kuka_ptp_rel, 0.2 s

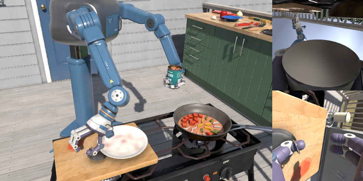R joints 108 46 58 -73 -58 125, 437 -741 839, -35 -62 -70, -36 -60 71, 44, tips 0 -31 130, 12 30 130, -12 29 130. L joints 88 -17 56 111 -78 118, 603 -165 873, 11 -99 2, 99 11 0, 17, tips 0 25 142, 12 -10 142, -12 -9 142. Torso joints 713. Camera 847 -1213 1394, -35 82 -46, 92 39 0

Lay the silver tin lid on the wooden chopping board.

R: PTP_REL {A1 0.47, A2 -0.33, A3 0.72, A4 -0.23, A5 -0.33, A6 0.61}
R: GRIP(44.2)
L: GRIP(1.9)
